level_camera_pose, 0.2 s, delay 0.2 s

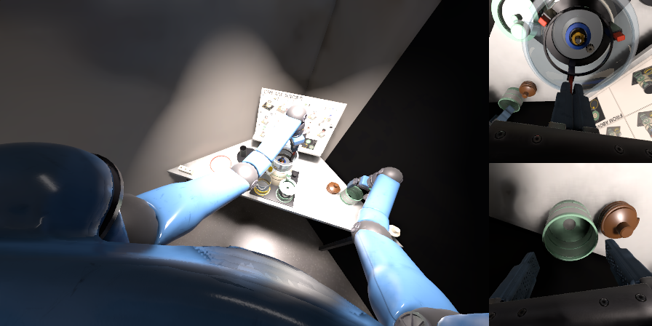R 609 796 359, 10 98 18, -88 0 48, 94. L 248 637 513, 22 97 5, -20 0 98, 5. Base. Camera 1715, 0 83 55, 100 0 0
R652699340510598518412500548094 L562659378522597505480500598005 B500500500

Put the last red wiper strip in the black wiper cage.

L562662378522597505480500598000
